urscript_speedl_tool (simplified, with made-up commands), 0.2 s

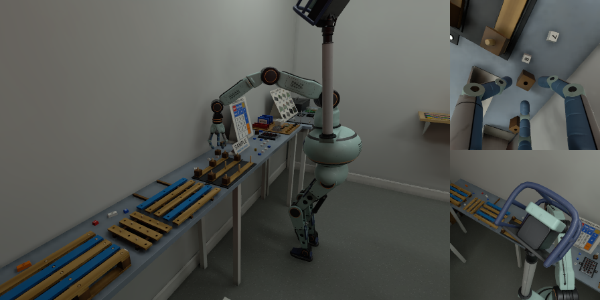R -55 573 1528, 0 100 0, -85 0 52, 50, tips 0 -33 147, 28 17 147, -29 16 147. Base. Camera 1433, -1 37 93, 100 2 0

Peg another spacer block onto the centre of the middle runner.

speedl(in_tool([-0.001, 0.001, 0.051, 0.00, 0.00, 0.00]), a=5)
rq_move(165)
set_thumb([0.000, 0.000, 0.000])
set_index([0.000, 0.000, 0.000])
set_middle([0.000, 0.000, 0.000])
set_base([0.000, 0.000, 0.00])
